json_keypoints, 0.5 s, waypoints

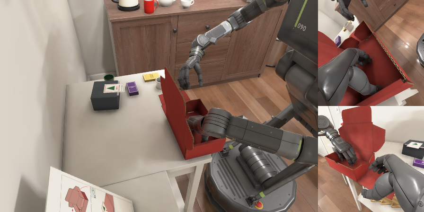R 374 -178 860, -1 73 -69, 94 25 25, 60, tips 15 10 124, 21 84 126, 4 84 126, -13 85 122, -27 86 110. L 454 58 797, 6 0 -100, 4 100 0, 72, tips 15 -3 124, 20 -90 125, 4 -91 125, -13 -93 122, -27 -91 109. Base. Camera 736 518 1444, -20 -71 -68, -96 27 0
{"right": {"points": [375.6, -264.9, 942.6, 337.1, -187.8, 850.1, 411.6, -167.8, 870.0], "thumb": [15.0, 9.7, 124.2], "index": [20.8, 84.3, 125.6], "middle": [3.9, 84.4, 125.5], "ring": [-12.7, 84.9, 121.7], "little": [-27.1, 85.8, 109.5]}, "left": {"points": [447.6, 58.4, 916.6, 456.4, 104.1, 796.7, 452.6, 11.7, 796.9], "thumb": [15.4, -3.1, 124.3], "index": [20.1, -90.0, 124.8], "middle": [4.0, -91.1, 124.9], "ring": [-12.6, -92.9, 121.9], "little": [-26.7, -90.6, 108.6]}, "base": [0.0, 0.0, 0.000]}

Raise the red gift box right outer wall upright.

{"right": {"points": [330.3, -273.7, 897.4, 310.1, -191.3, 799.4, 390.9, -169.6, 849.8], "thumb": [14.9, 0.2, 124.3], "index": [20.9, 92.6, 125.6], "middle": [3.8, 92.6, 125.6], "ring": [-12.7, 93.1, 121.7], "little": [-27.9, 94.6, 107.5]}, "left": {"points": [445.1, 59.8, 906.5, 453.4, 106.6, 786.8, 448.9, 13.1, 786.5], "thumb": [14.7, -2.3, 124.4], "index": [21.3, -91.0, 124.9], "middle": [4.0, -91.5, 125.0], "ring": [-12.6, -92.7, 121.9], "little": [-28.1, -93.7, 107.5]}}
